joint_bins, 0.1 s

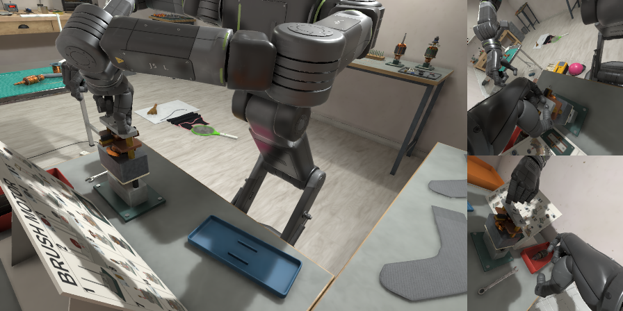R joints 108 78 -123 124 60 -23 29, 436 -246 1020, 25 17 -95, 78 54 31, 33, tips 15 13 109, 15 80 110, 7 43 74, -10 40 66, -22 39 59. L joints 85 15 -85 72 118 -79 -71, 448 -29 1025, 1 1 -100, 57 82 1, 7, tips 17 -30 107, 18 -59 109, 7 -45 64, -10 -43 56, -22 -42 51. Torso joints 358. Base. Camera 694 490 1303, -64 -56 -52, -69 72 6

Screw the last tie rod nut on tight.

128 128 128 128 128 128 127 89 128 128 128 128 128 128 128 128 128 128 128 128 128 128 128 134 137 119 147 113 152 172 21 128 128 128 128 128 128 128 128 129 128 128 129 128 128 129 128 128 128 128
